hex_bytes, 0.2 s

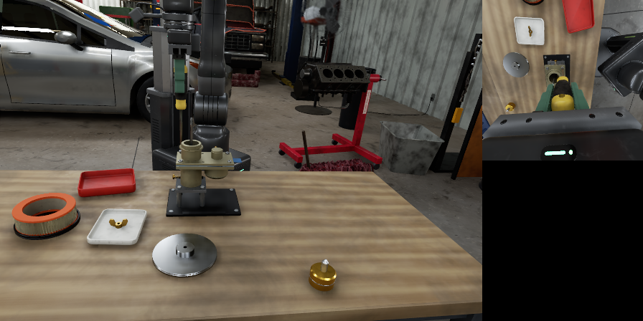R -132 145 766, 1 100 0, -20 0 98, 32. Base. Camera 439, 3 39 92, 100 -7 0

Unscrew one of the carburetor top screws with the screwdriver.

7FC80C81F801800BE7CD2800800800
